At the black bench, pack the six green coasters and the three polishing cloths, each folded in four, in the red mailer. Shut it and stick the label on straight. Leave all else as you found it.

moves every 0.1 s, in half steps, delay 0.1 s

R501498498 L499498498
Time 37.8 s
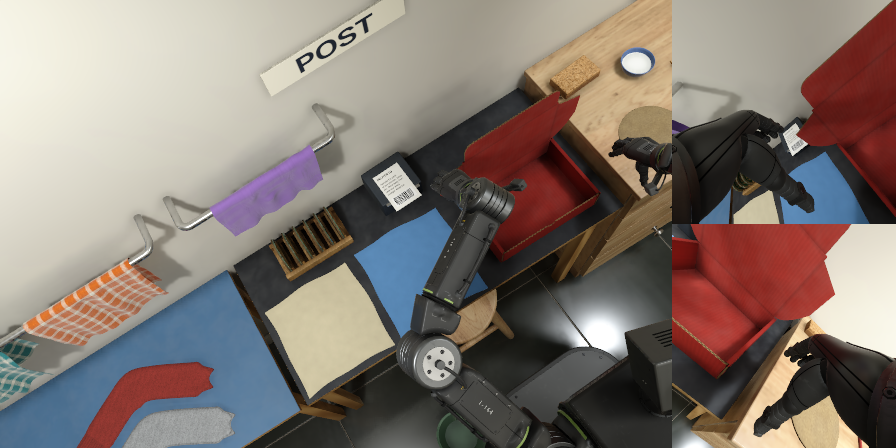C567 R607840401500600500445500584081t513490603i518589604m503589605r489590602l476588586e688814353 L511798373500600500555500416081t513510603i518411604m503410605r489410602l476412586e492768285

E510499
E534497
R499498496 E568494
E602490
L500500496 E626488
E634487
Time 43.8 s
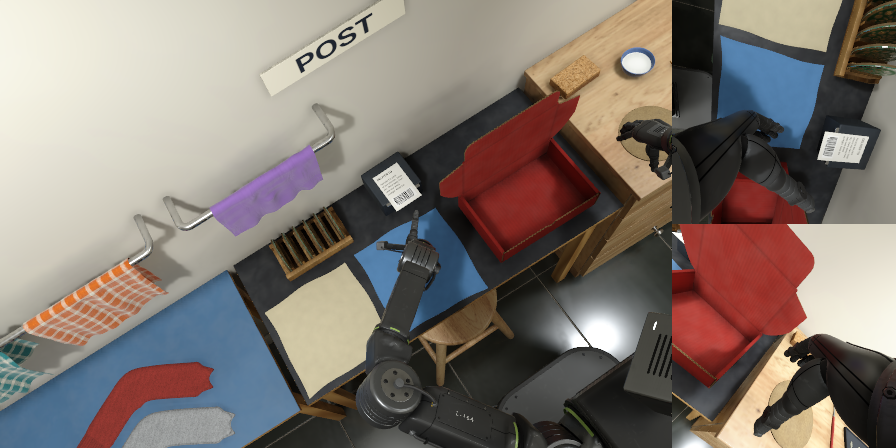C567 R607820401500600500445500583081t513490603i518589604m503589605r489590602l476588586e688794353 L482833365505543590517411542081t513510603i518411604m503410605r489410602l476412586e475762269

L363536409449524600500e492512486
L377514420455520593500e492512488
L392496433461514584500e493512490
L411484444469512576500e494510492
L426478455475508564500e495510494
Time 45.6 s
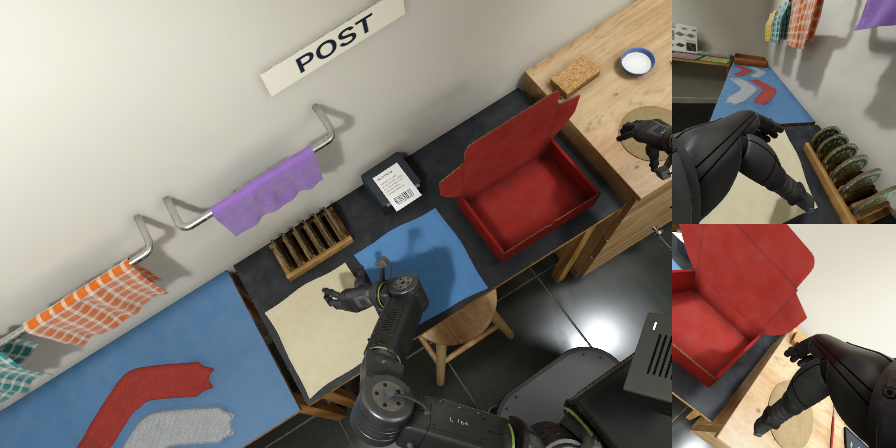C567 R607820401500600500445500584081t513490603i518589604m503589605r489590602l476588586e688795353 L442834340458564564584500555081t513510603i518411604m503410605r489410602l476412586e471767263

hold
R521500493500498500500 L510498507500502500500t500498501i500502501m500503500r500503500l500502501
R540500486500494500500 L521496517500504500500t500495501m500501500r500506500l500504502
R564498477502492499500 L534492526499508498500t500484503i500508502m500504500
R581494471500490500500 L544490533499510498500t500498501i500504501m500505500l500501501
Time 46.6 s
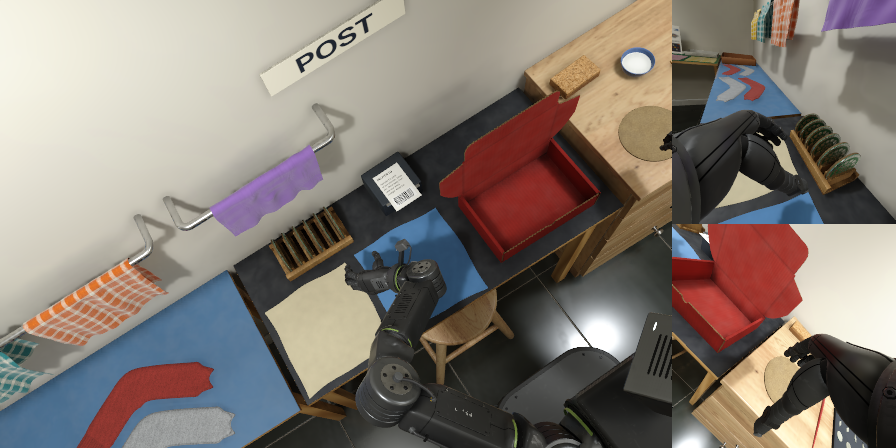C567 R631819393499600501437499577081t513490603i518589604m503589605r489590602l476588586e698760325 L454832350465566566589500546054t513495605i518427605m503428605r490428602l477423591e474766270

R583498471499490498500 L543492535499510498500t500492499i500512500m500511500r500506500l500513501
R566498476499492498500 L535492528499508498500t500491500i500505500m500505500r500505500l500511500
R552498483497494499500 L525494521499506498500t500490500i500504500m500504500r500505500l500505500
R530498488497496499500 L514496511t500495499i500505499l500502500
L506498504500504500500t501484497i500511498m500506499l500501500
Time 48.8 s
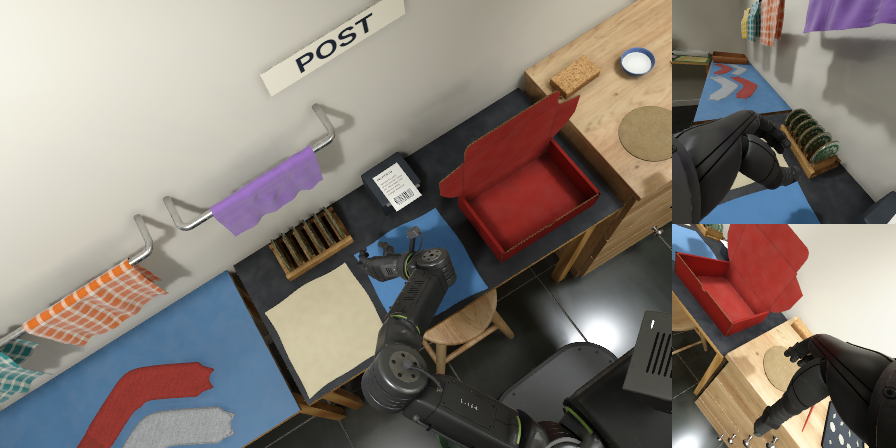C567 R642818394499600501428499570081t513490603i518589604m503589605r489590602l476588586e700762315 L458830356467567567590500544027t512480604i518441605m503441605r490441602l477439592e477764278

B544483548
B537486540
B523492525
hold
hold
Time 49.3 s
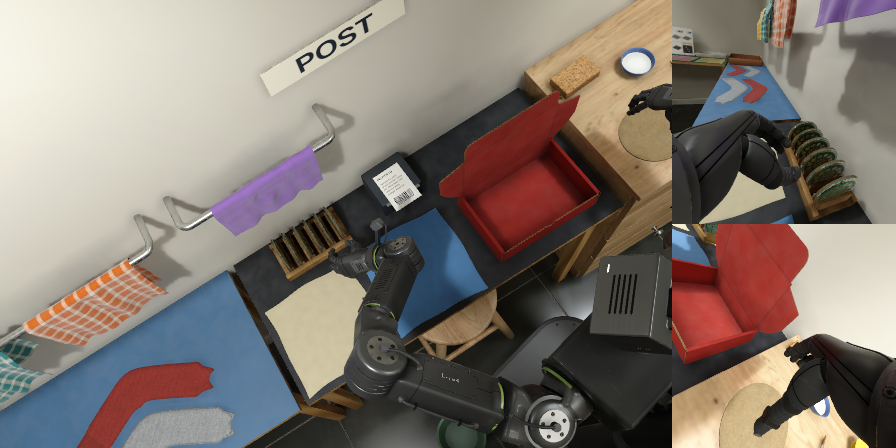C567 R617820419500600499420500560081t513490603i518589604m503590605r489590602l476588586e685762349 L440831358459567562583500555027t512480604i518441605m503441605r490441602l477439592e470764280

hold
R501502502
hold
hold
hold
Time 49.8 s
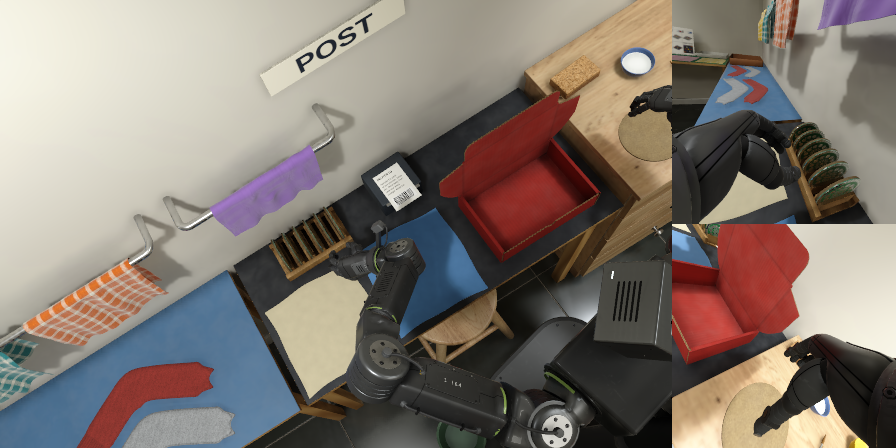C567 R618819418500600500420500560081t513490603i518589604m503590605r489590602l476588586e685762350 L441831357459567562583500555027t512480604i518441605m503441605r490441602l477439592e470764280

hold
hold
hold
hold
E493502
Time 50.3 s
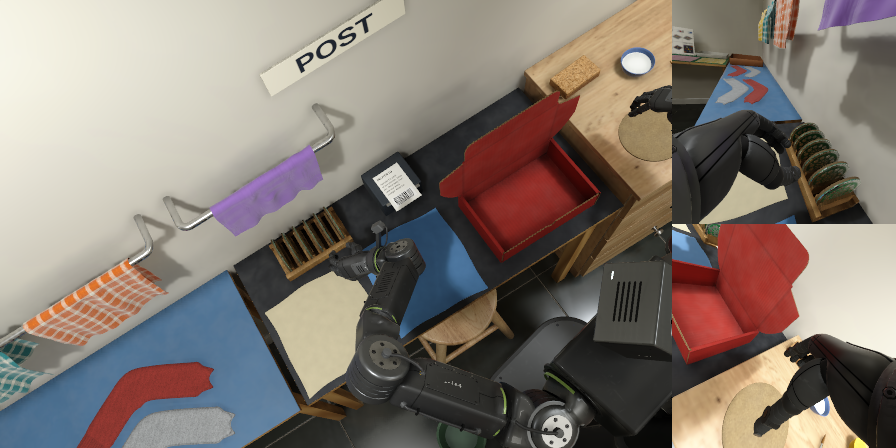C567 R618819418500600500420500560081t513490603i518589604m503590605r489590602l476588586e685762349 L441831357459567562583500555027t512480604i518441605m503441605r490441602l477439592e470764280

E470506
E438513
E407520
E390524
E394523
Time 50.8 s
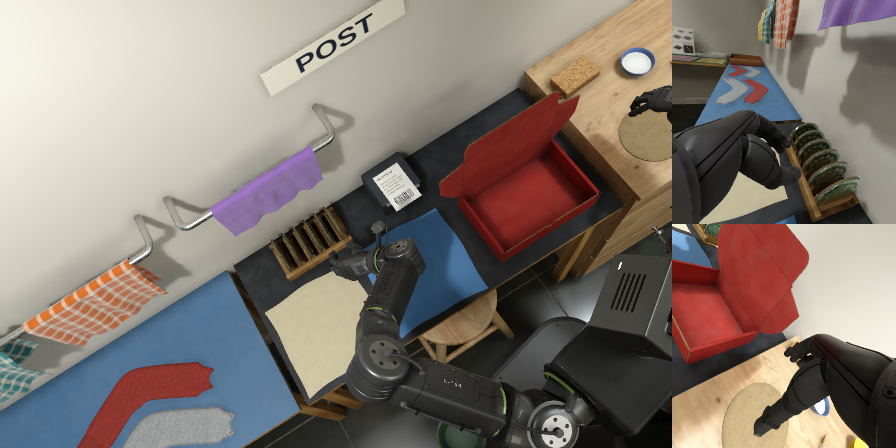C567 R618819418500600500420500560081t513490603i518589604m503590605r489590602l476588586e685762349 L441831357459567562583500555027t512480604i518441605m503441605r490441602l477439592e470764280

E418518
hold
hold
hold
hold
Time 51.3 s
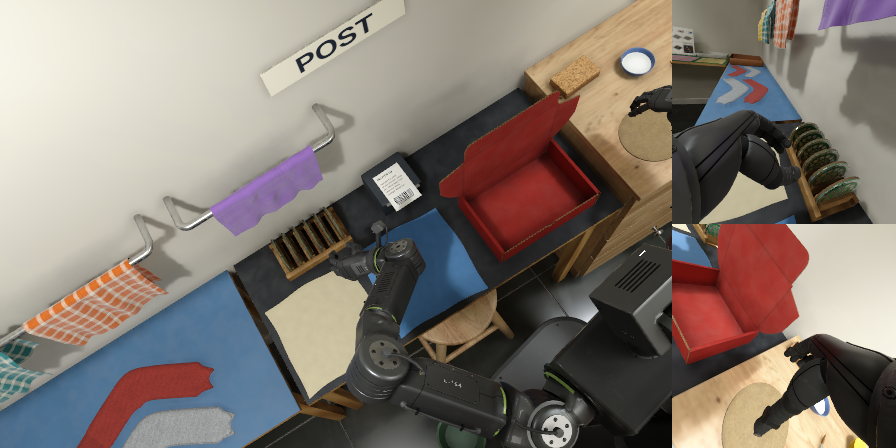C567 R618819418500600500420500560081t513490603i518589604m503590605r489590602l476588586e685762349 L441831357459567562583500555027t512480604i518441605m503441605r490441602l477439592e470764280

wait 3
Rt500499500i500501500
Rt500495498i500506497m500503498r500501499
Rt500488494i500514492m500510494r500507496l500503498
Rt498484490i500519488m500517490r500513493l499510493
Rt499485489i500516489m500516489r500514491l499512490
Rt499491491i500511491m500511491r500513490l499512489
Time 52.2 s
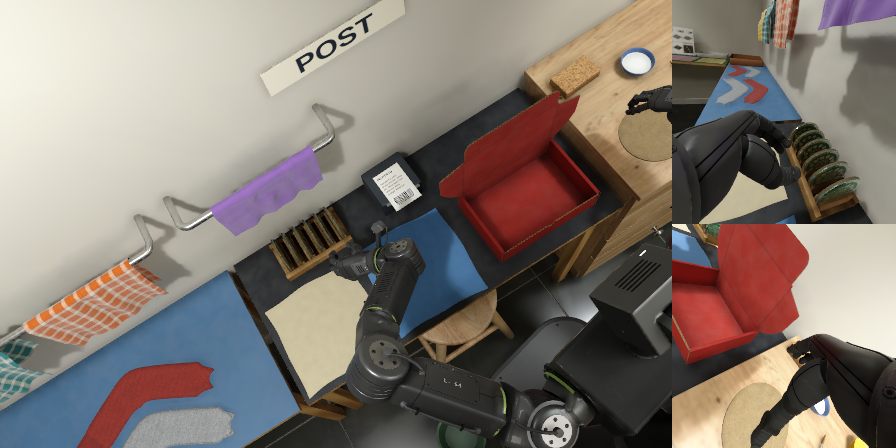C567 R618819418500600500420500560081t512478598i518600599m503600599r489597598l476591583e685762349 L441831357459567562583500555027t512480604i518441605m503441605r490441602l477439592e470764280

Ri500507493r500509493l499508492
Ri500505495r500505496
Rt502499499i500504495r500502498l499504496
Ri501504495
Ri501504495
Ri500503496
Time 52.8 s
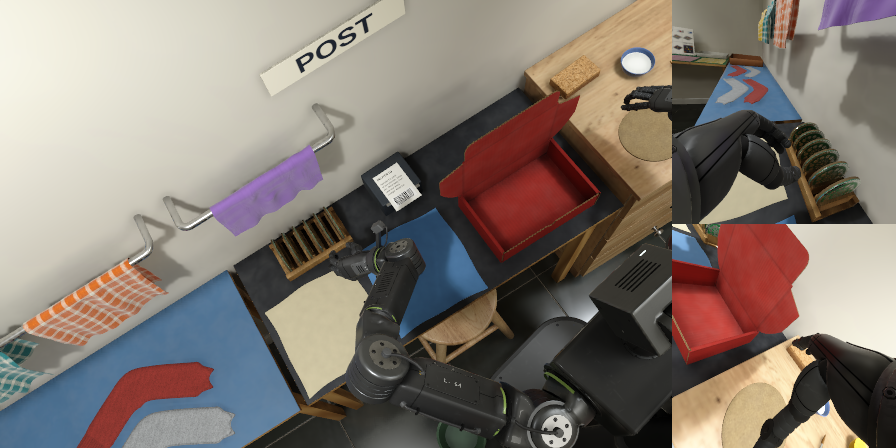C567 R618819418500600500420500560081t513469589i518610592m503611591r489611588l475604571e685762349 L441831357459567562583500555027t512480604i518441605m503441605r490441602l477439592e470764280

R497500497t500503503i500498500m500496504r500496504l501498502
R483506496t499503503i500498500 L499502502
R464514493500502500500t500502502i500490506m500498502r500498502l501498503 L498506506
R441524491500504500500t500506505i500492504m500495504r500494504l501496504 L495512512
R426532491500506500500t500510508i500492504m500492506r500491506l501494506 L495516515
R413536491500508500500t500510507i501492504m500488509r500487508l500490508 L496518517
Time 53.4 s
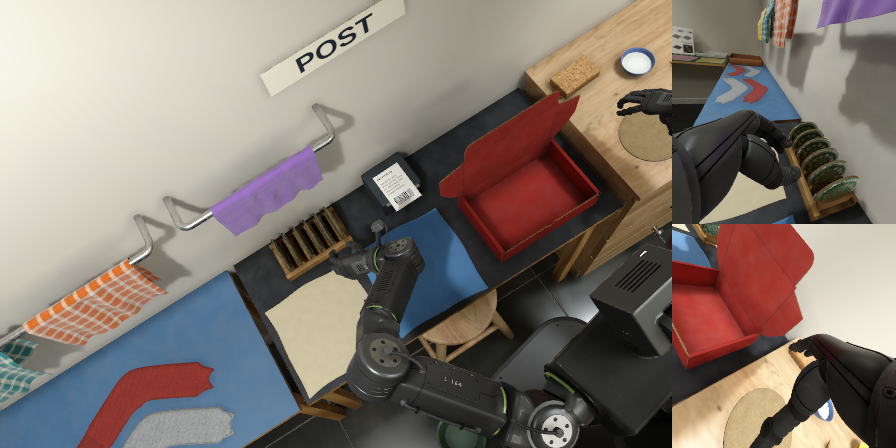C567 R613821417500600500421500561081t513473593i517599600m503606595r489606592l476600576e683761353 L441832358459567562583500555027t512480604i518441605m503441605r490441602l477439592e470765281

R407538488502508501500t500508504i501493503m500487507r500488507l500494505 L496520517
R405538484502508501500t500506503i500491503m500487505r500489505l500493505 L494518519
R405536478502506501500t500506503i500494502m500487502r500489503l500491505 L494520519
R409530471t500506503i500498501m500491501r500491501l500495503 L494520522500502500500
R410524464502500501500t500506502i500496500 L494520522498504499500
